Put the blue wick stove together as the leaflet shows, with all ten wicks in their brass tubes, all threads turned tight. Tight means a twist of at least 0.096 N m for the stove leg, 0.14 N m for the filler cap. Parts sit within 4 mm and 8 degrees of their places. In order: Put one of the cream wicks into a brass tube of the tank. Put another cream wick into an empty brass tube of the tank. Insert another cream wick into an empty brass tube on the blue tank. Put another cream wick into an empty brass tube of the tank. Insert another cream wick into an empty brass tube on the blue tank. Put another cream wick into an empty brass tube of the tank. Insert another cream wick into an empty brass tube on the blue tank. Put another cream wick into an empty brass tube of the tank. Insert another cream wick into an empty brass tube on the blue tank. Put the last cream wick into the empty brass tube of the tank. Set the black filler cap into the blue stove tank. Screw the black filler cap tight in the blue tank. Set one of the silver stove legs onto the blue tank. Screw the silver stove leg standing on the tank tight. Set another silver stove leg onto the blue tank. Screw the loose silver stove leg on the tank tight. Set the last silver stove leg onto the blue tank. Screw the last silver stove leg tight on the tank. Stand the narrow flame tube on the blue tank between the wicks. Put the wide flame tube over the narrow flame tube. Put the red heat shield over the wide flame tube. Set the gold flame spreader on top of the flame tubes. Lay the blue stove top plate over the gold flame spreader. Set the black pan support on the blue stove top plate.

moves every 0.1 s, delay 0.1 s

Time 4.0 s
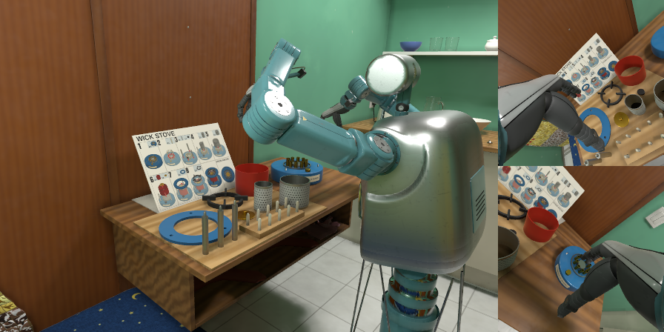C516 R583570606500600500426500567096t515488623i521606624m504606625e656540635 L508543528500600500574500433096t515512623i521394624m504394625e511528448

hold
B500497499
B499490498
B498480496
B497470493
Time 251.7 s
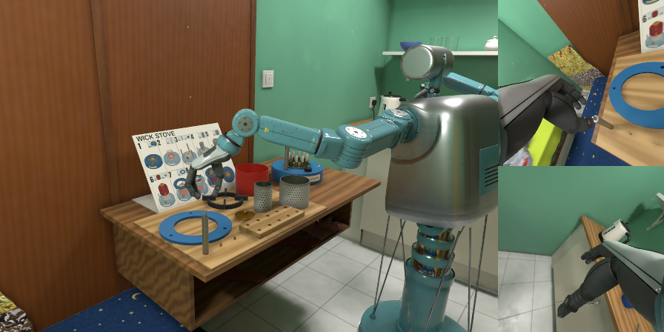C516 R723561716500600500488500599096t515488623i521606624m504606625e778539647 L472585478500600503599499513030t515476624i521431625m504431625e567551480

L499514498497494500500
L500511499499497500500
L500506500
hold
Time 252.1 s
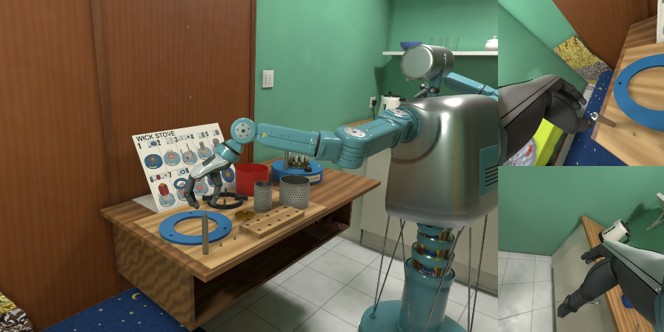C516 R723561716500600500488500599096t515488623i521606624m504606625e778539647 L471591477500600500598500522030t515476624i521431625m504431625e567552480

hold
L500500500
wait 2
L499506501
L498512502
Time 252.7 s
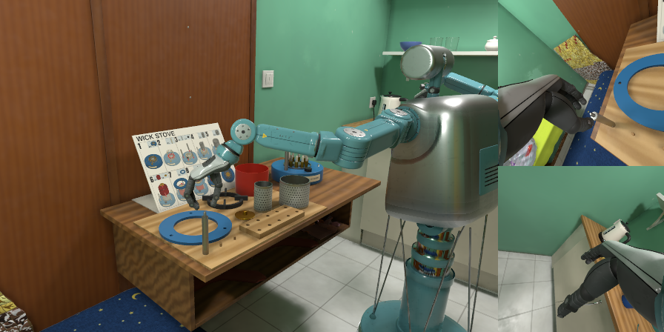C516 R723561716500600500488500599096t515488623i521606624m504606625e778539647 L471591477500600500598500521030t515476624i521431625m504431625e567552480

L498517501
L499519500
L500520500
L500518500t500497500i500503500m500503500
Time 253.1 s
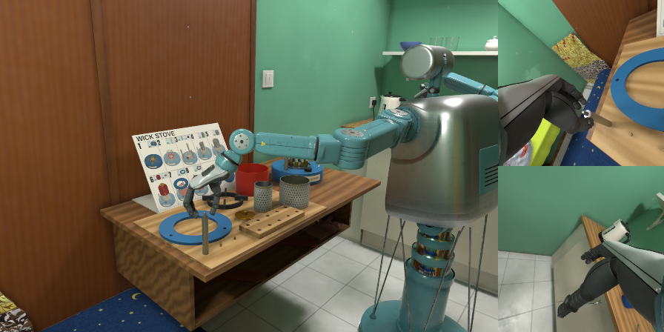C516 R723561716500600500488500599096t515488623i521606624m504606625e778539647 L471599478500600500598500521030t515476624i521431625m504431625e567553480

L500514500t500495500i500505500m500505500
L500509500i500505500m500505500
L500505500t500496500i500505500m500506500
Lt500496500i500505500m500506500
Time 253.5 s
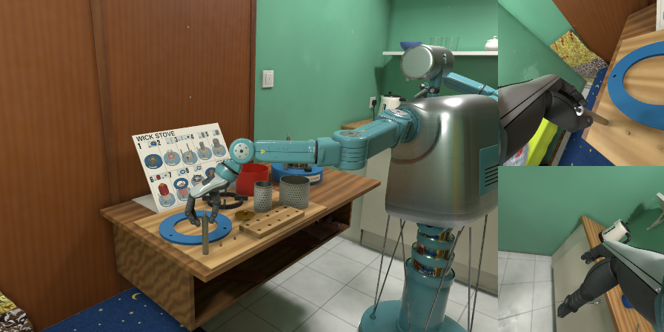C516 R723561716500600500488500599096t515488623i521606624m504606625e778539647 L471604478500600500598500521021t515471624i521436625m504436626e567553480

Li500505500m500506500
Lt500496500i500506500m500506500
Lt500501500i500506500m500501500
Lt500499500i500502500m500502499
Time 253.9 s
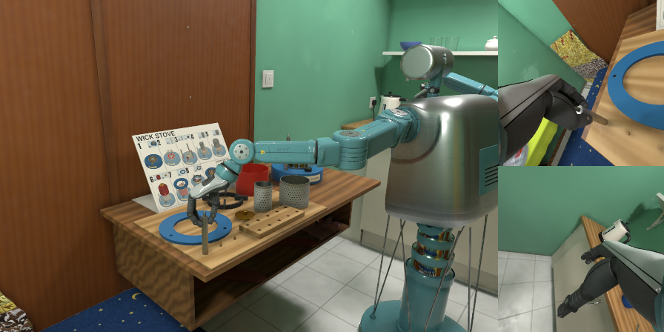C516 R723561716500600500488500599096t515488623i521606624m504606625e778539647 L471604478500600500598500521013t515469625i521441626m504442626e567553480

Lt501493498i500503498m500503498
Lt501486496i499506497m500505498
hold
hold
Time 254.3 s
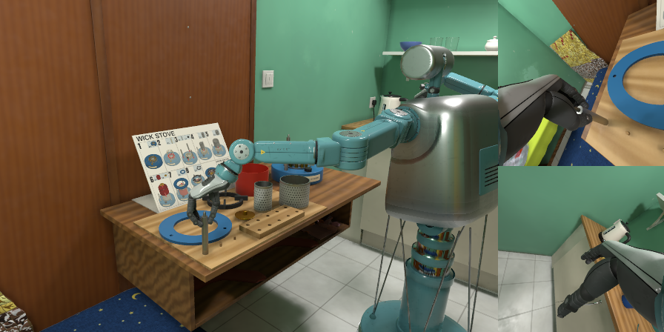C516 R723561716500600500488500599096t515488623i521606624m504606625e778539647 L471604478500600500598500521011t515468624i521443625m504443625e567553480

L500491500t501489497
L501481501
L504472505
L507467511i500507498
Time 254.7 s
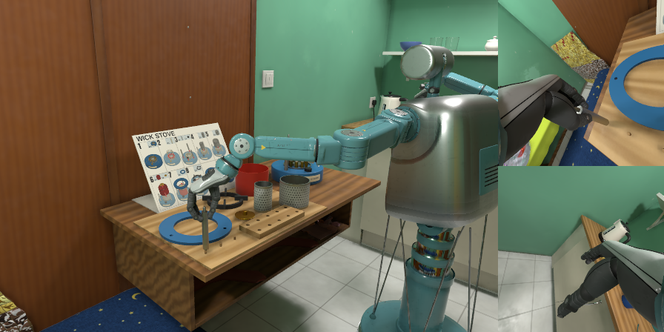C516 R723561716500600500488500599096t515488623i521606624m504606625e778539647 L471599478500600500598500521010t515468624i521443625m504443625e567553480

L515467523500501500500t501487496i500508497m501505498e510500492
L521471534500503500500t501485496i500509497e514502490
L526476540500505500500t501485495m501506497e514502490
L528480544500506500500e512503492
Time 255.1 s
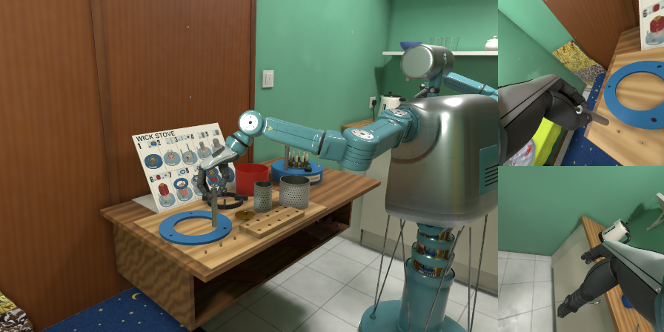C516 R723561716500600500488500599096t515488623i521606624m504606625e778539647 L478586489499600500598501519010t516467624i522443625m504442626e571552477

L530484546500506500500
L530486547500506500500
L530488547500506499500
L530490547500505499500
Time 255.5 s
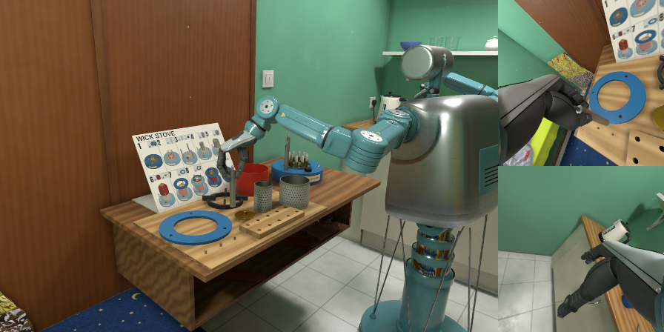C516 R723561716500600500488500599096t515488623i521606624m504606625e778539647 L490579508498600499599502510010t516467624i522443625m505442626e575553474

L531492548500504499500e495500503
L531492548500504499500e490499507
L530492548501504499500e487498509
L530493549e482496514
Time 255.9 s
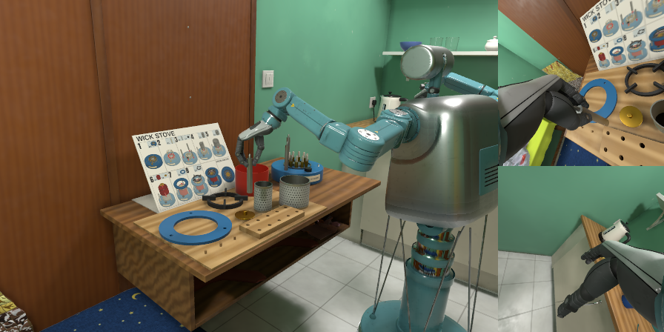C516 R723561716500600500488500599096t515488623i521606624m504606625e778539647 L503575528499600499600502504010t516467624i522443625m505442626e573552475

L531494549500502500500
L531495548
L530495547
L530496547
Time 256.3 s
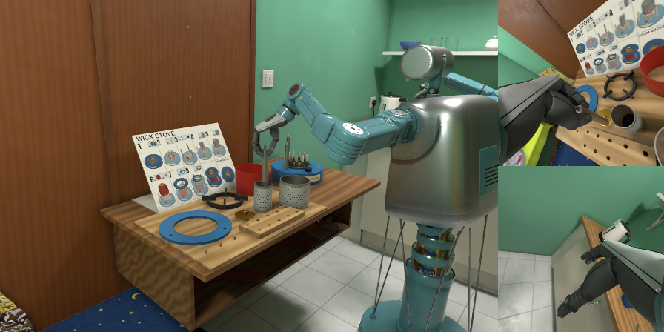C516 R723561716500600500488500599096t515488623i521606624m504606625e778539647 L517573549498600499600502502010t516467624i522443625m505442626e565549482

L531497548500499499500
L530497547500498499500
L528497543500497500500
Re500501500 L526498540500497500500e479486545
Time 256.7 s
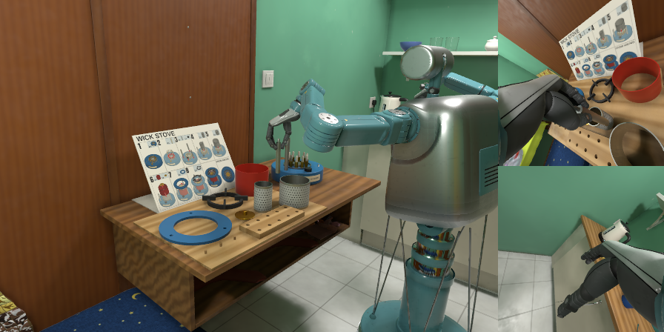C516 R723561716500600500488500599096t515488623i521606624m504606625e778539647 L529571568499600499600502504010t516467624i522443625m505442626e552545497

Re500502500 L526499541501497499500e483476546
L528498544500496500500e488467551
L530498546500495500500e493464558
L531499548500494500500e500461561
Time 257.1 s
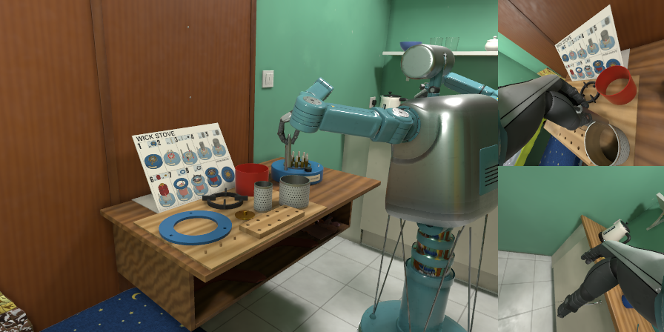C516 R723561716500600500488500599096t515488623i521606624m504606625e778539648 L541571586498600498600502509010t516467624i522443625m505442626e544536518

L531500548500493500500e508459562
L531500548500492500500e516459561
L531501547501492500500e524461559
L531502547501491500500e528470558
